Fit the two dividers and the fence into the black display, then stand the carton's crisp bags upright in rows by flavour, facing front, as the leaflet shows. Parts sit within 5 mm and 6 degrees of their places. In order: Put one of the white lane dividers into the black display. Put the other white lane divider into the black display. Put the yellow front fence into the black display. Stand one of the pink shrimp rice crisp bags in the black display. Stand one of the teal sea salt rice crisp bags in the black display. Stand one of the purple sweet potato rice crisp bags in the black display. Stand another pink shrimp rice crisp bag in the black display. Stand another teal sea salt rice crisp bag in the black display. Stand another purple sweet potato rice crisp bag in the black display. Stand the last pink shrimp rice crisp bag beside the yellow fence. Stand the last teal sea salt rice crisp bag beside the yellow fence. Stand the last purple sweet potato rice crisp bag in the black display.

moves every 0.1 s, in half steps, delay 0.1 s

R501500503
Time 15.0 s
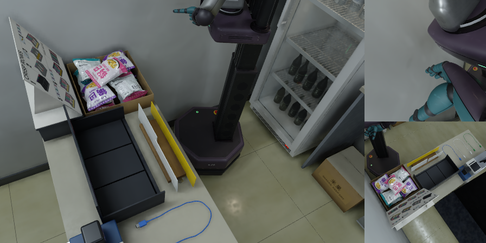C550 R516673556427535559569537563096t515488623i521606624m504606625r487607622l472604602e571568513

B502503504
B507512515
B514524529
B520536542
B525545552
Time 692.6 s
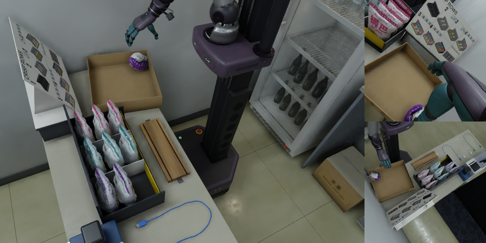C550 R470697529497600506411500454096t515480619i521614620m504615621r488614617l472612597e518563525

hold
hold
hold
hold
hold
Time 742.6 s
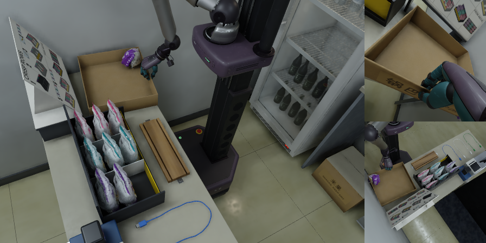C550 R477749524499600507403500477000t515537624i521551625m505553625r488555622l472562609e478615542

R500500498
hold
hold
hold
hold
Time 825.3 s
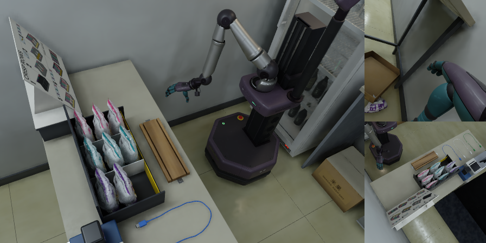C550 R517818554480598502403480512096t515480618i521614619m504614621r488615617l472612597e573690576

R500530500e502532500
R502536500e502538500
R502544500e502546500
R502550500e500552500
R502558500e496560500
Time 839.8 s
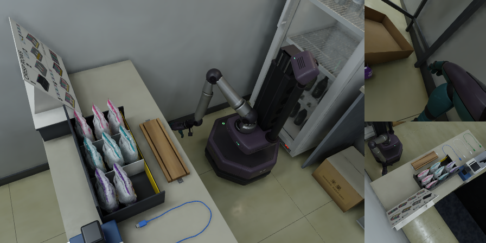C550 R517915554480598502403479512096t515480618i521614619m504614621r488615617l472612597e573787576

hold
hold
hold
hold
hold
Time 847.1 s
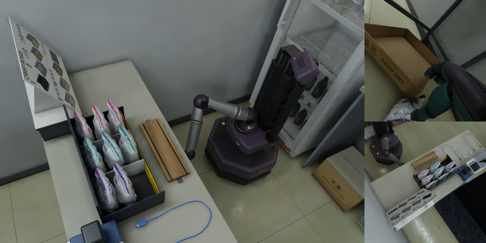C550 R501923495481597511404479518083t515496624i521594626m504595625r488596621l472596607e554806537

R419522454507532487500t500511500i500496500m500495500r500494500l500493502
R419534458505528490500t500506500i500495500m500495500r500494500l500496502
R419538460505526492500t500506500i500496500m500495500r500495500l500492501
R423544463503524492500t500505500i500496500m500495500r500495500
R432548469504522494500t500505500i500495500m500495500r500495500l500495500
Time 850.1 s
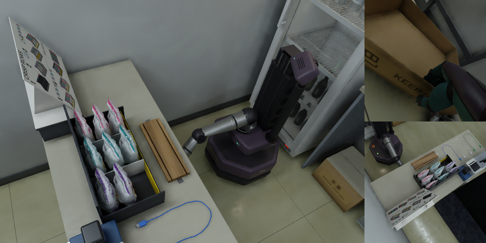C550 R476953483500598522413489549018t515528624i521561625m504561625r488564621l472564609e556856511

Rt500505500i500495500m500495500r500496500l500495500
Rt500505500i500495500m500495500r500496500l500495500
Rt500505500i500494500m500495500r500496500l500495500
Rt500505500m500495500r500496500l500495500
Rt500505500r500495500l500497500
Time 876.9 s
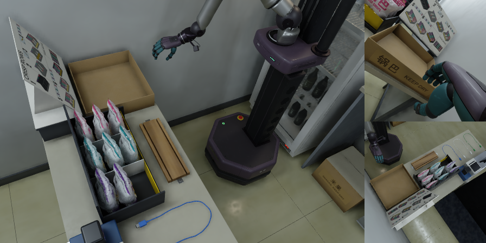C550 R492732545461592503413464466055t515512624i521582625m504582625r487582622l472584609e567612561

R615518456499544510500
R607526448497544510500
R596534443497544510500
R586540438497544510500t500499500i500501500r500501500
R580544432497544510500e452590419
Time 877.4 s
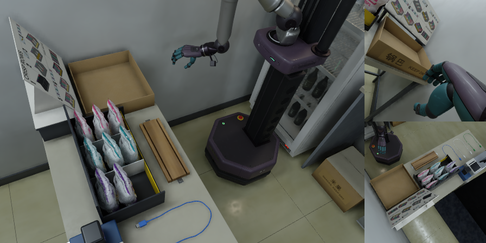C550 R518736535457589515410456498056t515511624i521582625m504582625r487583622l472585609e562615545

R573548429497544510500e458600417
R569550427497544510500e464608420
R567552427497544510500i500501500m500501500l500501500
R569552427497544510500
R569550429497544510500t500499500r500501500e503598398
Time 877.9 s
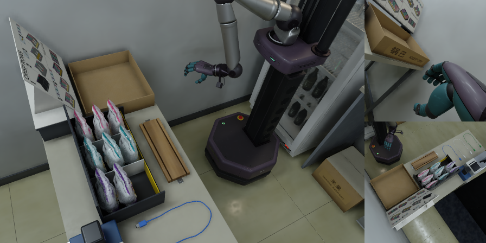C550 R532744522457586527417450524057t515511624i521583625m504582625r487583622l472585609e553636528

R567550429497544510500m500501500e522580380
R565550429497544510500e535564375
R565550429497544510500e548558376
R565548431497544510500t500499500i500501500l500501500e556554384
R560542440499538510500e559544396
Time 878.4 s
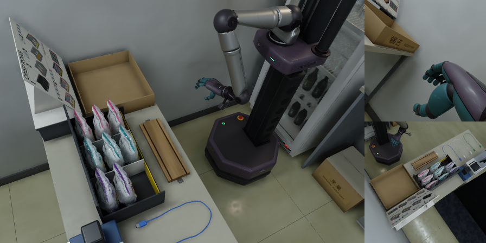C550 R547756506461583539436445553059t515510624i521583625m504584625r487584622l472586609e557653504

R549534451499532508500e552534418
R532522468498522504500e538518445
R517512485
hold
hold
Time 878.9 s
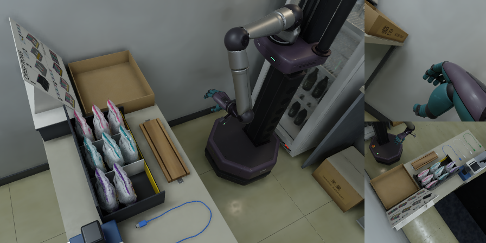C550 R557763496466581547452442566060t515509624i521584625m504584625r487584622l472587609e567659487

hold
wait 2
R500500504
R498500504
hold
hold
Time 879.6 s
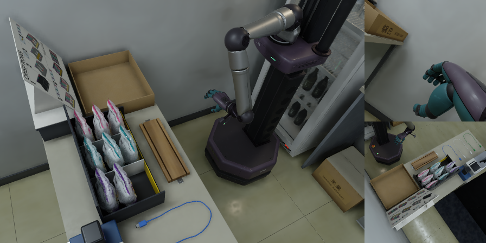C550 R557764496466582547452442566060t515509624i521584625m504584625r487584622l472587609e567659487

hold
R500500502
R500504502
R502510502e500512500
R502516502e500518500
R502524502e500526500
R500532502e500534500
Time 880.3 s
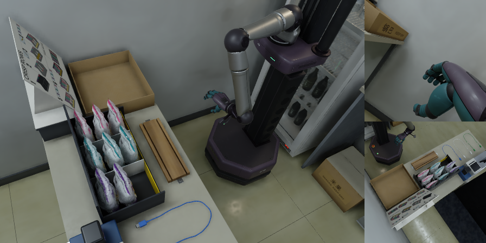C550 R557765496466582547452442566060t515509624i521584625m504584625r487584622l472587609e567661487

R500540504e500542500
R500548504e502550498
R500556502e502556498
R502562502e502564498
R502562502e500564498
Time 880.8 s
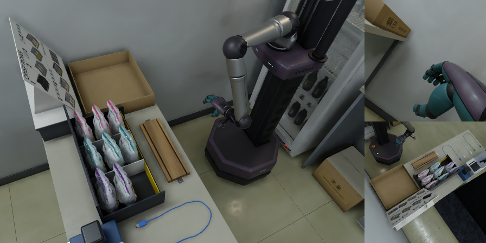C550 R557773496466582547452442566060t515509624i521584625m504584625r487584622l472587609e567670487

R500554502e500556500
R500546502e500546500
R500540502e500542500
R500538502e500540500
R500536502e500538498
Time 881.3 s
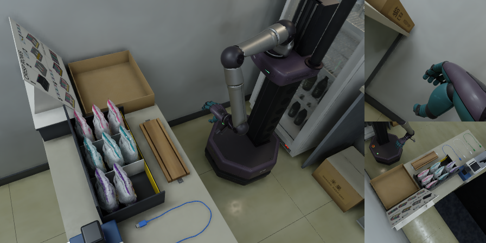C550 R557786496466582547452442566060t515509624i521584625m504584625r487584622l472587609e567682487

R500538502e500540500
R502540502e500542500
R502540502e500542500
R500538502e500540500
R500536502e500540498
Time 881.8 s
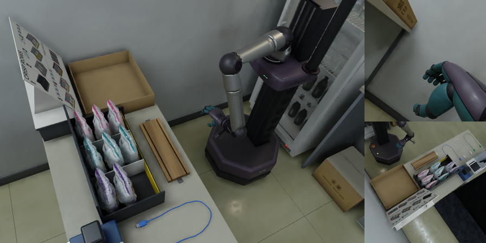C550 R557795496466582547452442566060t515509624i521584625m504584625r487584622l472587609e567691487

R500540502e500542500
R500540502e500542500
R500540502e500542500
R500538502e500540500
R502536502e500538498
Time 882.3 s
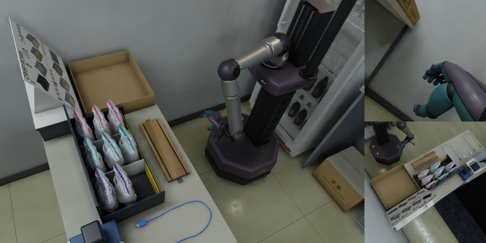C550 R557804496466582547452442566060t515509624i521584625m504584625r487584622l472587609e567699487

R502538502e500540500
R502540502e500542500
R500540502e500542500
R500540502e500542500
R500538502e500542498
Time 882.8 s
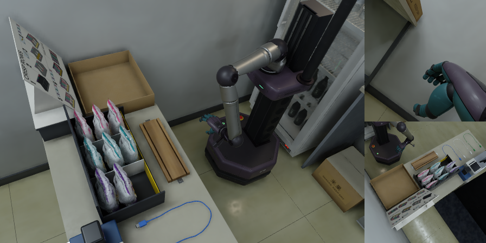C550 R557812496466582547452442566060t515509624i521584625m504584625r487584622l472587609e567708487

R500540502e500540500
R500538502e500540500
R500538502e500540500
R500538502e500540500
R500538502e500540500
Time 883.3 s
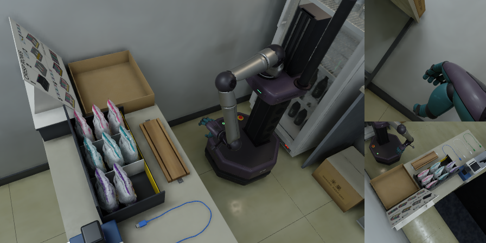C550 R557821496466582547452442566060t515509624i521584625m504584625r487584622l472587609e567717487

R500534502e500538498
R502534502e500536500
R502534500e500538500
R502536500e500540498
R500540502e500542500
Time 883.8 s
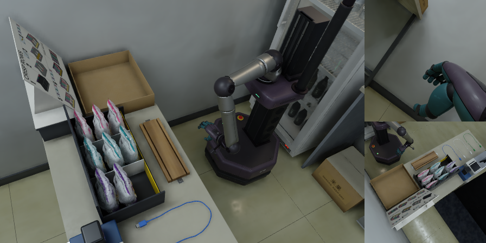C550 R557829496466582547452442566060t515509624i521584625m504584625r487584622l472587609e567725487

R500542502e500544500
R500540502e500542498
R500540502e500542500
R500540502e500542500
R500540502e500542500
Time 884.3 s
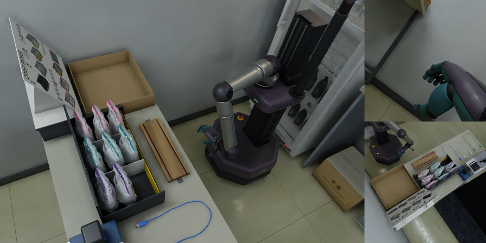C550 R557838496466582547452442566060t515509624i521584625m504584625r487584622l472587609e567733487

R500538500e500540500
R500536500e500540498
R500538502e500540500
R500538502e500540500
R500538502e500540500
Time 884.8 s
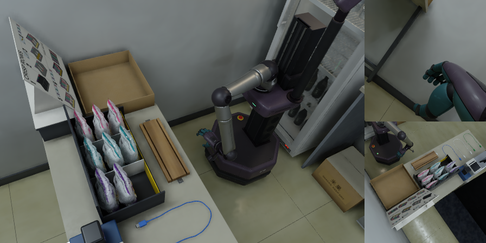C550 R557846496466582547452442566060t515509624i521584625m504584625r487584622l472587609e567742487

R502536502e500538498
R502538502e500538500
R502540502e500540498
R500542500e500542500
R500540500e500542500
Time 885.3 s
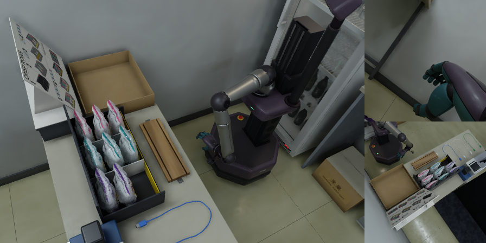C550 R557855496466582547452442566060t515509624i521584625m504584625r487584622l472587609e567750487

R500536500e498540500
R500532502e498534500
R500524502e498528502
R500516502e498520502
Re500510500
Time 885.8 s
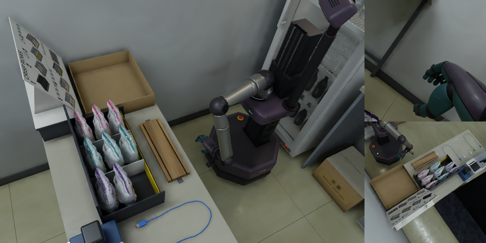C550 R557863496466582547452442566060t515509624i521584625m504584625r487584622l472587609e567758487

Re500506500
hold
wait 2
R500504500
R500512500e500514500
R500522502e500524500
